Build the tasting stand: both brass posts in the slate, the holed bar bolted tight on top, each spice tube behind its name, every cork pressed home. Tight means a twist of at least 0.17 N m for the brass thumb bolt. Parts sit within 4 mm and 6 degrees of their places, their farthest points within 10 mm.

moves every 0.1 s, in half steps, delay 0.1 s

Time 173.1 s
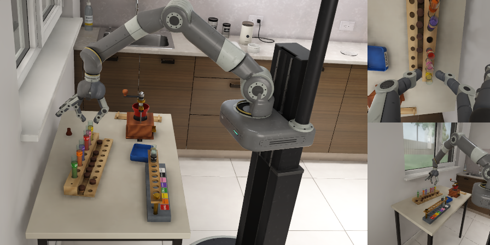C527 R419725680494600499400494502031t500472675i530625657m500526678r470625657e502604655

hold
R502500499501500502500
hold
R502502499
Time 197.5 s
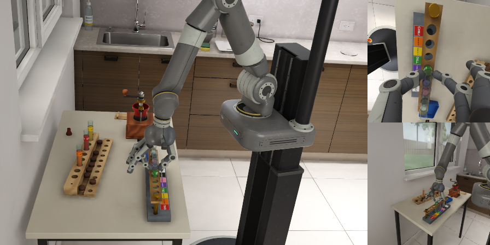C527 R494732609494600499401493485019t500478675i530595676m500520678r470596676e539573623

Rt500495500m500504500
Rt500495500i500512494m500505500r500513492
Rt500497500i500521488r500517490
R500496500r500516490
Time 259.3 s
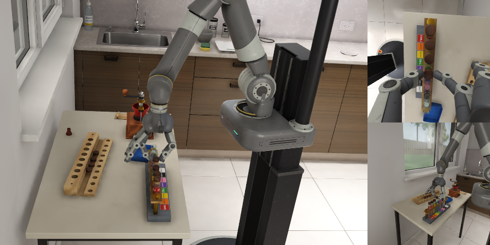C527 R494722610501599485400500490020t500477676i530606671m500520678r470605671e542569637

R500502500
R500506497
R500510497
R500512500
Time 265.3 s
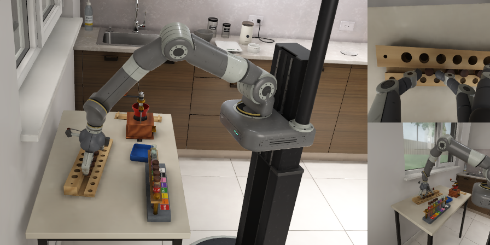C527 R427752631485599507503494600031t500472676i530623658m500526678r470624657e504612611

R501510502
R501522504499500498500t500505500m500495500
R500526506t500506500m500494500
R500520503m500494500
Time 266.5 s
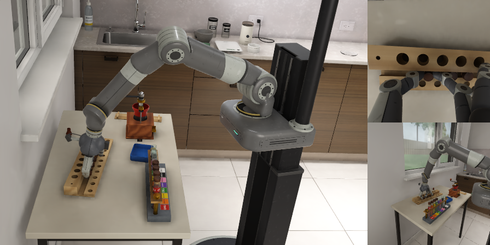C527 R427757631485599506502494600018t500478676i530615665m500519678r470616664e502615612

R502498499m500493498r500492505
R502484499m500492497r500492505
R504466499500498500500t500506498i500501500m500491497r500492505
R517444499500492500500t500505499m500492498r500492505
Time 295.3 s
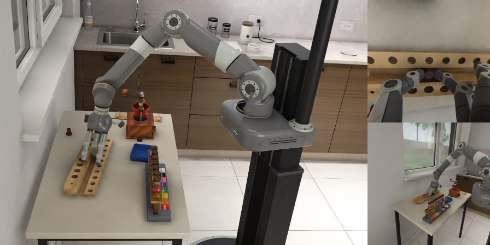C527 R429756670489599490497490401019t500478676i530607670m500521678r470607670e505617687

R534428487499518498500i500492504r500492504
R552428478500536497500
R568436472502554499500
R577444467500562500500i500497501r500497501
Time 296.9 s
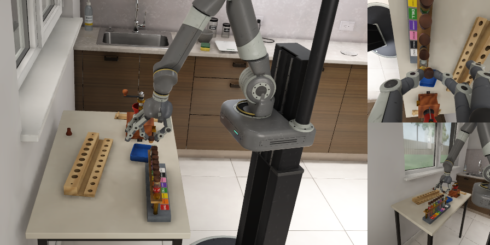C527 R490721645488599509401489489019t500478676i530595676m500521678r470595676e547567641

hold
R500500500
hold
R500500500
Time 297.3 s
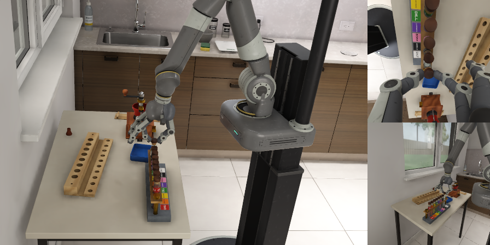C527 R491722644489599509401490490019t500478676i530595676m500521678r470595676e546567641

R500502500
R503506500
R501510502
R500512500
R500512500
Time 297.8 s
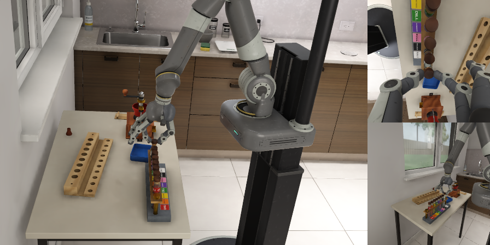C527 R492723645489599509401490490019t500478676i530595676m500521678r470595676e545567640

R500512500
R500510500
R500506500
hold
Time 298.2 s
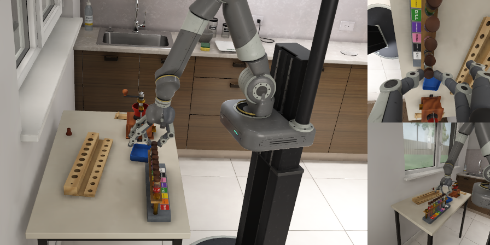C527 R492726644489599509401490490019t500478676i530595676m500521678r470595676e543569640

hold
Rt500503499m500495499
R500498500t500501500m500499500
Rt500498500m500501500
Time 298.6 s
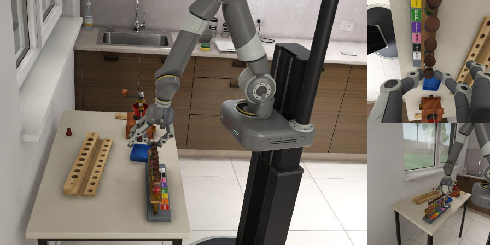C527 R492726644489599509401490490020t500478676i530595676m500521679r470595676e542569640

Rt500497500m500502500
Rt500496500m500503500
Rt500495500i500508496m500504500r500508496
Ri500517491m500503499r500516491
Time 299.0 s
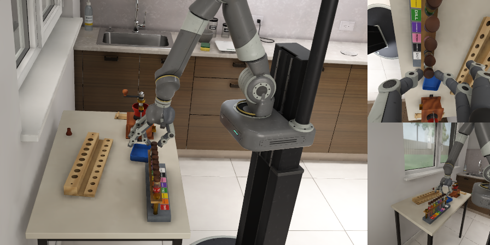C527 R492726644489599509401490490028t500474676i530597675m500525679r470597675e543569640

Ri500517490r500517490
Ri500516489r500516490
R500494503496500495500i500513490r500512492
R500484503494500490500t500506499i500512491m500496500r500511491e505498540
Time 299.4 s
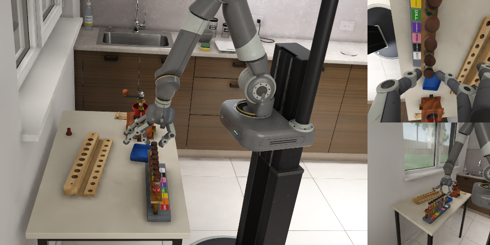C527 R492726644489599508401490490032t500471676i530615664m500526678r470616664e543569640

R497478503491500486500r500507494
R496474501490500488500t500506499m500496500
R499478498491500492500t500505500m500496500
R500486500494500492500t500504500m500496500
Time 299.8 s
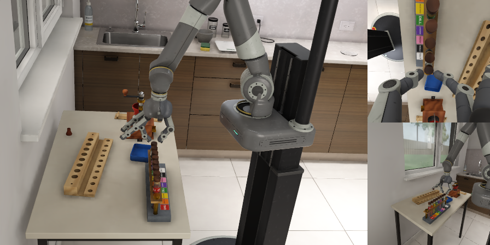C527 R491721645498600502400498490022t500477676i530625656m500522678r470624657e544568647

Rt500504500m500496500
R496502498t500505500m500496500
R499506498m500496500
R502506499t500504500m500496500
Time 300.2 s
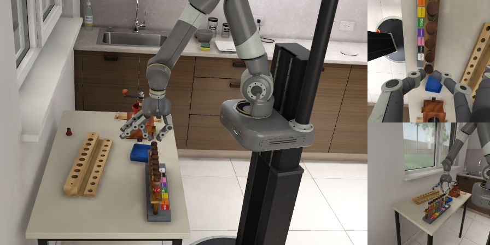C527 R491720644501600500400501490012t500482676i530625657m500517678r470624657e544568649

R500508500t500504500m500496500
R500510500t500504500m500495500
R500516500t500504500m500495500
R500520500t500504500m500495500
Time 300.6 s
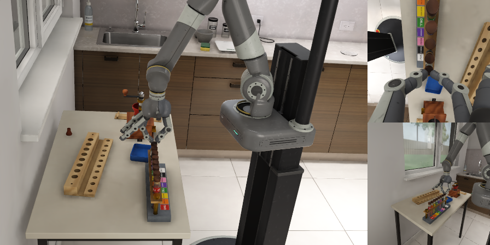C527 R491722644501600500400501490002t500486676i530625657m500512678r470624657e543569649

R503524500t500502500m500498501
R504530499t500499500
R504530499
R506528500t500501500
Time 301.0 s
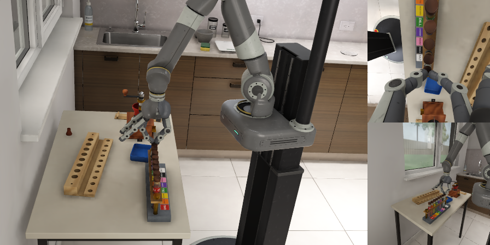C527 R491723644500600500400500490000t500486676i530625657m500509676r470624657e541569649

R506512500t500500501
R506494500
R506486492t500511495i500498502m500487494r500497502
R506484485t500525487i500494505m500467480r500493506
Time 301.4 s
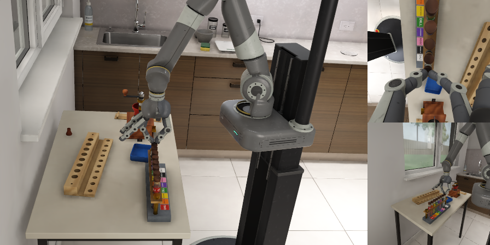C527 R491721644501600500400501490000t500487676i530625657m500507677r470623658e543569649

R503488487t500534480i500491508m500457468r500492506
Rt500532481i500492506r500492506
Ri500492506m500458470r500492506
Ri500492506r500492505
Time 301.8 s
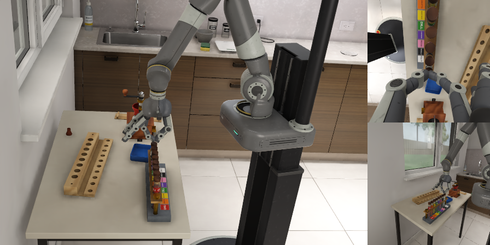C527 R491720642501600500400501490000t500490675i530616665m500506676r470615664e545568648

R500500497i500492505r500492505
R502500477t500528483i500492505m500461472r500492505
R503504461t500522487i500492505m500468479r500492505
R504514468t500517490i500492505m500475485r500492504
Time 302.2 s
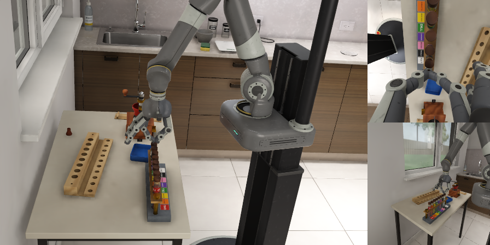C527 R492720639501600500400501490000t500490675i530606671m500506676r470605671e544568647

R501524486t500511494i500491505m500483491r500491504
R499528498t500505497i500491504m500492496r500491504
R500528500t500499499i500491504m500502500r500491504
R502528499t500511494i500499500m500486493r500496502
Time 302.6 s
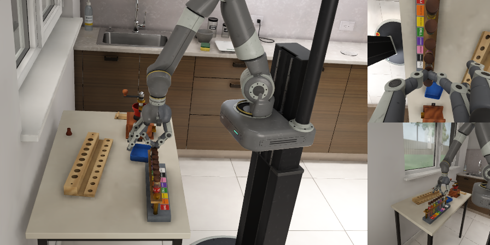C527 R492723636500600500400500490000t500488674i530595677m500506674r470594676e541569645

R500522500t500523488i500503498m500469482r500503499
R501506502t500529484m500460474
R503488500t500529484i500501499r500503499
R501480492t500529484
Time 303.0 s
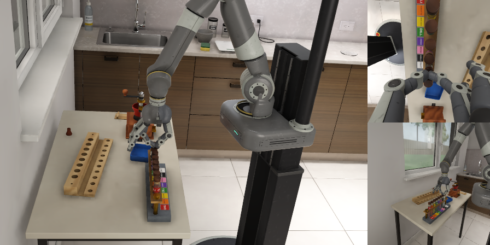C527 R492723636501600500400501490000t500490673i530596676m500506674r470595676e542569645

R503478485t500496503i500529481m500505504r500530481
R501488489t500498503m500503504
Rt500500502m500502503
Rt500503500m500499501
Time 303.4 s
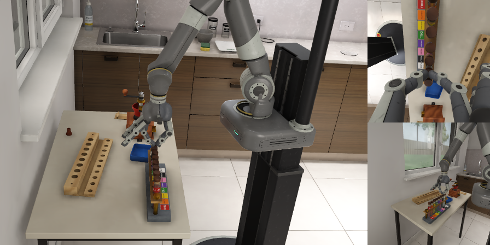C527 R492720633500600500400500490000t500487676i530621660m500509678r470621660e544568645

R501500502t500506497i500501499m500490496r500501499
R502500496t500519491i500497503m500471484r500497503
R504500476t500523488i500492507m500466479r500493506
R504504458t500516492m500475486r500493506
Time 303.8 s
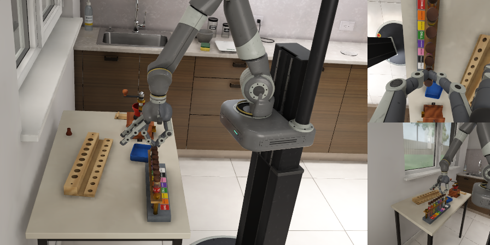C527 R492720633501600500400501490000t500490675i530622659m500507677r470623659e544568645

R503514466t500509495i500492506m500484492r500492506
R501522486t500503498i500491507m500493497r500492506
R500528497t500498499i500492506m500500499r500492506
R503530500i500494504m500501500r500492505
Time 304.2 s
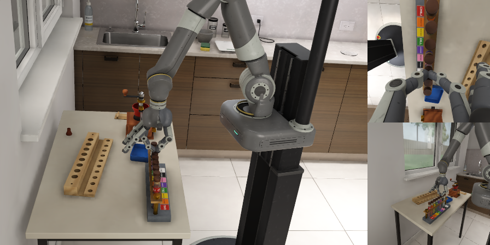C527 R493723627500600500400500490000t500488675i530612667m500506676r470613667e542569642

R503530500t500506497i500502498m500493497r500499501
R503524500t500519492i500505496m500475488r500502498
R503508500t500530484i500506495m500460474r500501499
R503490500t500531483i500504497m500458472r500499500
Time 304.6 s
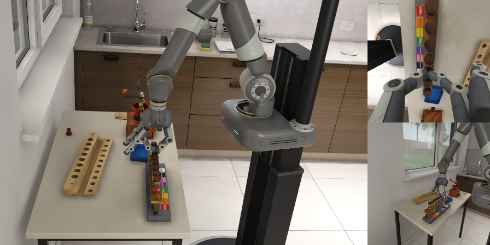C527 R493723627500600500400500491000t500489673i530607671m500505674r470608671e541569641

R504482492i500502498r500502499
R503480485t500497502i500518486m500503503r500520485
R501488489t500499502m500502503
R499496496m500501502
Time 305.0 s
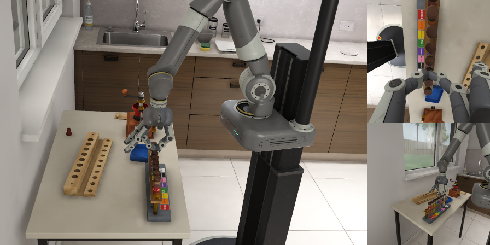C527 R493720625500600500400500490000t500488675i530614666m500507677r470616665e544568641

Rt500503501m500499501
Rt500506498i500501499m500490496r500501499
R500500497t500519491i500497502m500471484r500497503
R502500477t500515493i500491507m500476488r500493506
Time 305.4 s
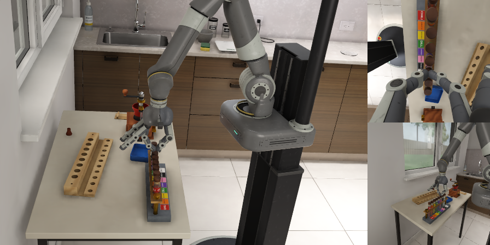C527 R493720624501600500400501490000t500488676i530623658m500507678r470624658e544568641

R505504462t500508496m500487494r500493506
R504514468t500501498i500492506m500496498r500492506
R501522486t500500499i500492506m500498499r500492506
R499528498i500492505
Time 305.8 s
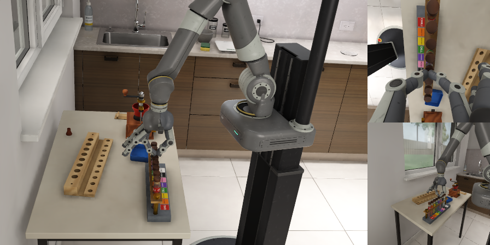C527 R494722618501600500400501490000t500487675i530614665m500507678r470615665e543569638

R500530500i500494504m500499500r500496502
R503528500t500508496i500499501m500492497r500500499
R503524500t500521490m500475487r500500499
R501508502t500532482i500497501m500460473r500495503
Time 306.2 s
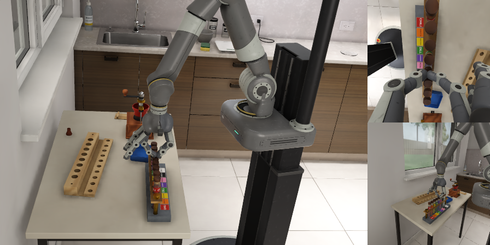C527 R494723618500600500400500490000t500486675i530608669m500504674r470610668e540570638

R503492500t500533482i500496502m500458471r500493505
R504482492i500494503r500492505
R504478486t500498502i500519486m500503503r500518487
R501488489t500501502m500502503
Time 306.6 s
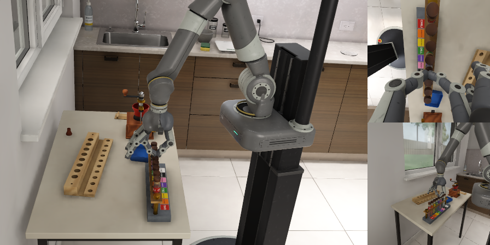C527 R494721617501600500400501490000t500489674i530604671m500505675r470604672e543569638

Rt500503501
Rt500505498i500505496m500493497r500505496
Rt500519491i500496503m500472485r500498501
R500498497t500529483i500492506m500457471r500493506
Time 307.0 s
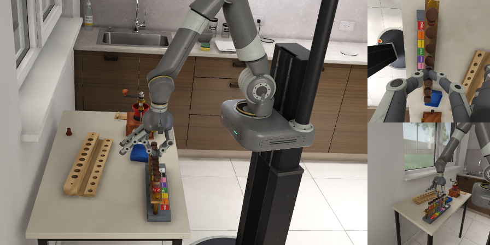C527 R494720616501600500400501490000t500489676i530623658m500506678r470623659e544568637

R502500477t500525486i500492506m500464476r500489509
R503504461t500518490i500492506m500472483r500488509
R504514468t500512493i500492505m500481489r500489507
R503524485t500506496i500492505m500489494r500489507
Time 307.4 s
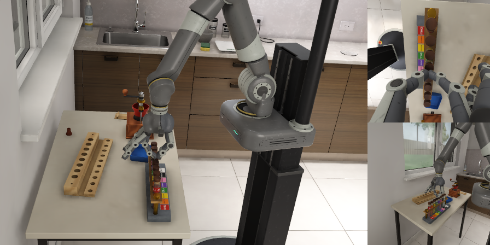C527 R495721610501600500400501490000t500489675i530614665m500506677r470610669e543569636

R499528496t500500499i500492505m500499499r500492504
R500530500t500499499i500492504m500501501r500499500
R501530502t500512494i500496503m500484493r500505496
R501522502t500525487i500498502m500468481r500504497
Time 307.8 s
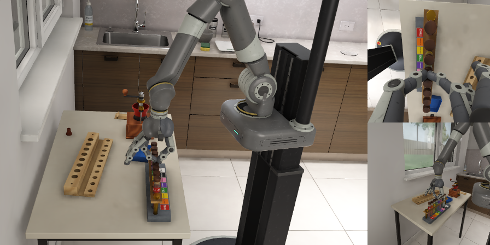C527 R494723609500600500400500490000t500486674i530603671m500504674r470601674e540570633

R503506500t500533482i500497502m500459472r500498500
R503490500i500494503r500494503
R502482493i500494503m500458471r500493504
R503480485i500495503m500457470r500495503
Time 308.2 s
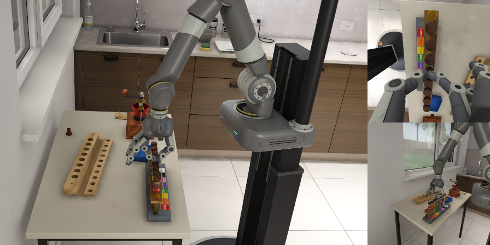C527 R495722609501600500400501490000t500489674i530599674m500505675r470600674e541570634

R501488489t500531482r500496502
Ri500498501m500457469
R500498500
Rt500532482i500499500m500456469r500499500
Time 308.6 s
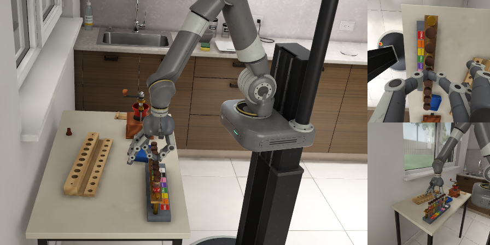C527 R495720607501600500400501490000t500489674i530595676m500505675r470596676e543569634

R500500500
Rt500527485i500493503m500462475r500493503
Rt500521489i500491504m500469482r500491503
R498500501t500516492i500491503m500477487r500491503
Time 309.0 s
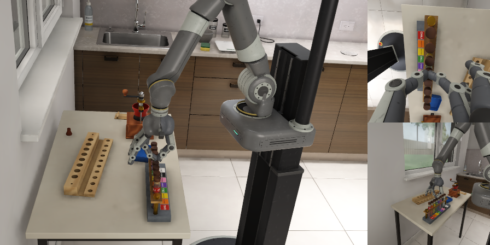C527 R495720607501600500400501490000t500489674i530592678m500505676r470591677e543569634

Rt500510495i500491503m500485493r500491503
Rt500504498i500491503m500494498r500491503
Rt500499500i500499500m500501501r500500501
Rt500499499i500513495m500502500r500513495
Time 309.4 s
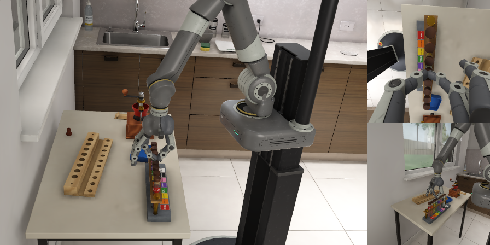C527 R495720607501600500400501490000t500487675i530581681m500506677r470580681e543569634

R501502489i500521492m500501500r500520492
R503502466i500520491r500520491
R503508461t500512494i500515492m500482491r500516492
R504518476t500524487i500507496m500466477r500507496
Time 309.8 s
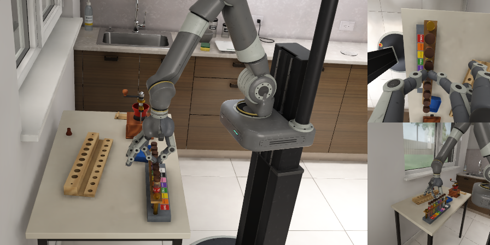C527 R495720603500600500400500490000t500486674i530602673m500507677r470602673e543569632

R502528493t500527484i500495502m500463472r500495503
R498530501t500520488i500492505m500471480r500492505
R501528502t500514492i500491504m500479488r500491504
Rt500524486i500491504m500465477r500492504
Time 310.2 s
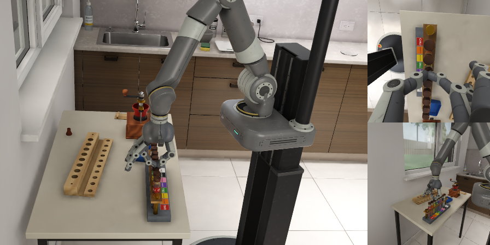C527 R495724601500600500400500490000t500488672i530598675m500504673r470599675e539571629

R501514502t500528484m500461473r500495502
R501496502t500529485i500497501m500460474r500497501
R503484497t500530485i500500501
R504478489i500501500m500458471
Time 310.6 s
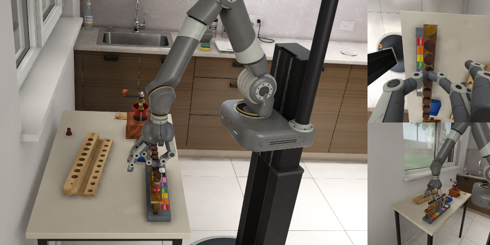C527 R495723601501600500400501490000t500489672i530592677m500505674r470593677e540571630

R503482487t500529484i500501500m500457470r500501500
R499492493t500530484
Rm500456469
Rt500530483
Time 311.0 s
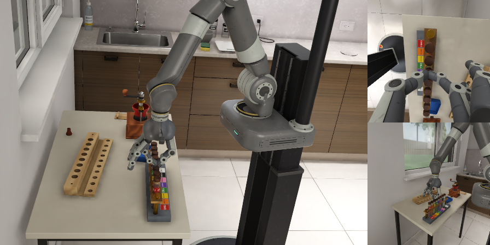C527 R495720599501600500400501490000t500490673i530594677m500506676r470594677e543570630

hold
hold
R504502476t500525486i500494502m500462475r500494502
R507504458t500519489i500491503m500469481r500491503e491506486
R505512465t500513493i500491503m500477487r500491503
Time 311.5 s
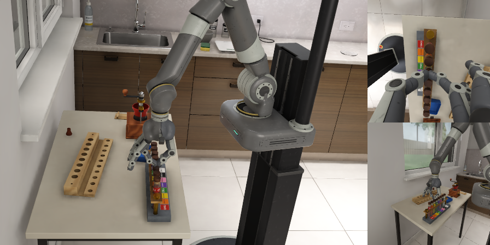C527 R496720597501600500400501490000t500490674i530592677m500506676r470593677e542570629

R501522486t500507496i500491503m500485493r500491503
R500528497t500502498i500491503m500494497r500491503
R500530500t500498500i500501500m500502502r500501500
R501530502t500505498i500515494m500494499r500515494
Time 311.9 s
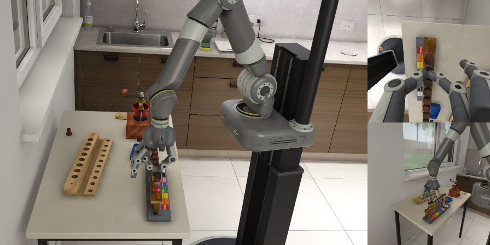C527 R496723592500600500400500490000t500487674i530581681m500505675r470581681e539572626

R503524503t500518492i500521492m500477488r500521492
R503508503t500530484m500462474r500515494
R503492500t500532483i500505498m500459472r500504498
R502482493i500498501m500458471r500498501
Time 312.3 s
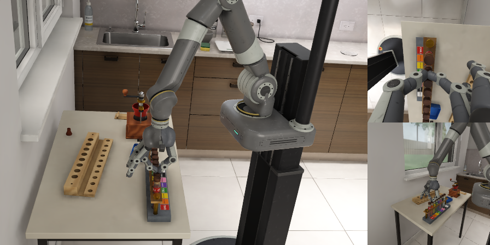C527 R496723592500600500400500490000t500488673i530599675m500504674r470599675e539572626

R504478486r500497501
R503486487t500530483i500497501r500497501
Ri500497501m500457469
Rt500531483m500456469
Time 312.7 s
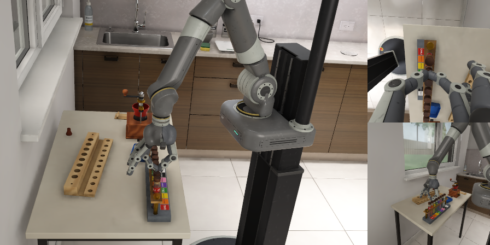C527 R497720590500600500400500490000t500489673i530597675m500505675r470596676e541571627

hold
Rm500455469r500499500
Rt500528484i500496502m500458471r500496502
R501502489t500523487i500491504m500465478r500491503
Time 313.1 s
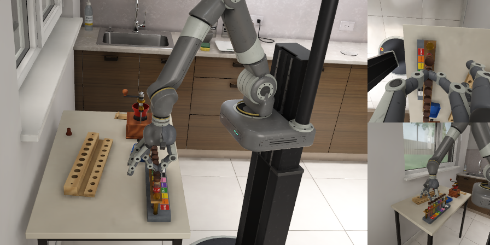C527 R497720590501600500400501490000t500489674i530595676m500505676r470594676e541571627

R503502469t500517491i500491503m500473484r500491503
R503508463t500512494i500491503m500481490r500491503
R504518476t500506497i500491503m500490495r500492503
R501526492t500500499i500492502m500499500r500493502
